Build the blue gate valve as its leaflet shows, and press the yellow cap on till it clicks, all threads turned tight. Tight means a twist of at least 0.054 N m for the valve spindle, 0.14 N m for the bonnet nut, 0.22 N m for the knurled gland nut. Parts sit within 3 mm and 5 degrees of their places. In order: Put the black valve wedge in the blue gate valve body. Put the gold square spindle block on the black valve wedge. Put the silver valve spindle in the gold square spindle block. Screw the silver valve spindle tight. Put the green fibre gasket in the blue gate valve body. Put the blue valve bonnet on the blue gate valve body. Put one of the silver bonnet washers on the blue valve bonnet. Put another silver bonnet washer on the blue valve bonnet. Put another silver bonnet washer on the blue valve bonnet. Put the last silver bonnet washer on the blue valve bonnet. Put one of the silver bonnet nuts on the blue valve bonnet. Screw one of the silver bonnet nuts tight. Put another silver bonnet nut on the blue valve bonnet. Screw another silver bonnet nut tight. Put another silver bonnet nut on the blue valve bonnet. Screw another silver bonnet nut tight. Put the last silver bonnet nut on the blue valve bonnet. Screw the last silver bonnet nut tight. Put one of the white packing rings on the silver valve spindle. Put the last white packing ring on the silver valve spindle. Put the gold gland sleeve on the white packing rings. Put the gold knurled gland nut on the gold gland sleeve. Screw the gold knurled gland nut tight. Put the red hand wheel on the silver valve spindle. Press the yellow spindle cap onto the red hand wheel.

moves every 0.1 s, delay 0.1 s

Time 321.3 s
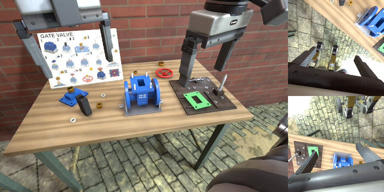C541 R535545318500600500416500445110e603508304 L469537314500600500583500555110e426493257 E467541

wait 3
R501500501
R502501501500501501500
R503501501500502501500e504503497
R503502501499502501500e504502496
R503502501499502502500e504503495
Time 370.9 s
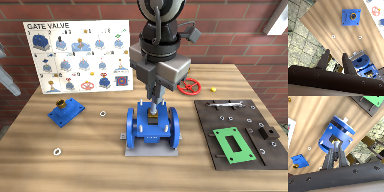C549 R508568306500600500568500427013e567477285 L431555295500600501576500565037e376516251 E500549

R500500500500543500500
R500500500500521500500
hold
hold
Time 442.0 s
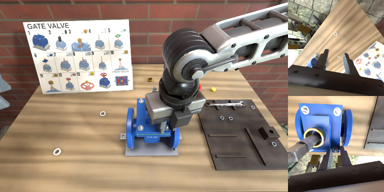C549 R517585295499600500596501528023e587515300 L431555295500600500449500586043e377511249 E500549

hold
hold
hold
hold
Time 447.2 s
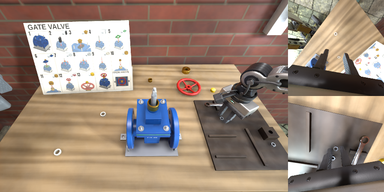C549 R580620326500600500457500590023e620535274 L431555295500600500449500586043e376511249 E500549

hold
R500500500500500500484
hold
hold
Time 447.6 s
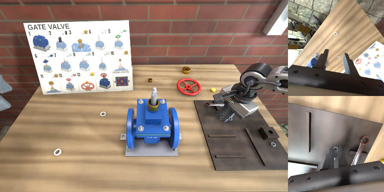C549 R580620326500600500457500590012e620535274 L431555295500600500449500586043e376511249 E500549

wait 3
R498490500
R494478499500497500500
R481468498500489500500e499487504
R468464498500479500500e493483510
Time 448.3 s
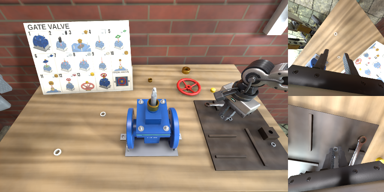C549 R579616325500600500456500590012e621533273 L431555295500600500449500586043e376511249 E500549

R457464497500471499500e488486518
R452466496499466500500e483487522
R451468495499461500500
R452469495500459500500
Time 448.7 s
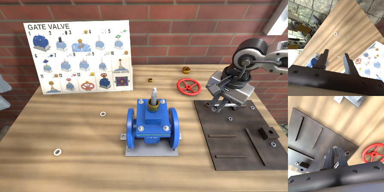C549 R562600324500600500424500565012e616526280 L431555295500600500449500586043e376511249 E500549

R451468496500458500500
R451469496499459500500
R450469496499461500500
R451469496500464501500e466483522
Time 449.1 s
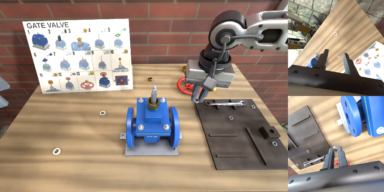C549 R541585322501600500400501509012e605520290 L431554295500600500449500586043e377511249 E500549

R452473495500469501500e464484520 L500500500
R455479496500476501500
R468493497500486500500
R481504499500494500500
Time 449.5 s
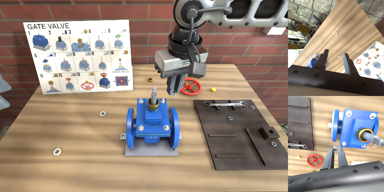C549 R521575320500600500407500463012e589514299 L431555295500600500449500586043e377511249 E500549

R492507500
hold
hold
hold
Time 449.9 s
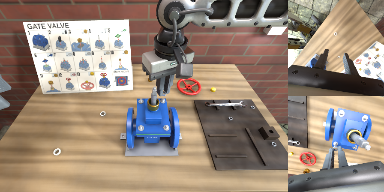C549 R515576319500600500409500458012e585515301 L431555295500600500449500586043e377511249 E500549

hold
hold
hold
R501500500
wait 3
R500505500
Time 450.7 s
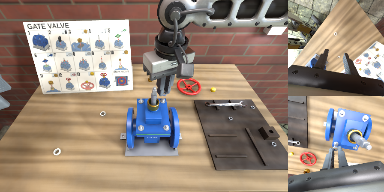C549 R516576319500600500409500458012e585515301 L431555295500600500449500586043e377511249 E500549

R500509500
R499511499
R499511499
R500510500
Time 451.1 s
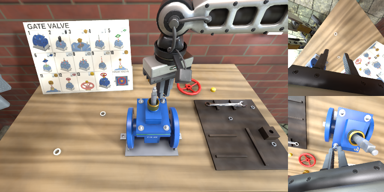C549 R516580319500600500409500458012e585517302 L431555295500600500449500586043e377511249 E500549

R500508500
R500505500
R500503500
hold
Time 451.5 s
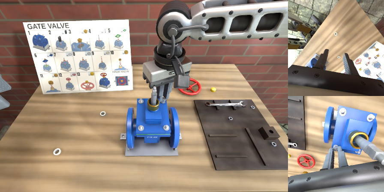C549 R516582319500600500409500458012e585518302 L431555295500600500449500586043e377511249 E500549

hold
R501501500500523500500
R502501500500547500500e500495499
R503501500500556500500
R503501499500556500500
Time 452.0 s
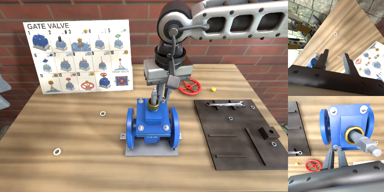C549 R516583319500600500400500491012e585517302 L431555295500600500449500586043e376511249 E500549

R503501499500556500500
R502501498500557500500e501493498
R502501498500557500500
R502501498500556500500
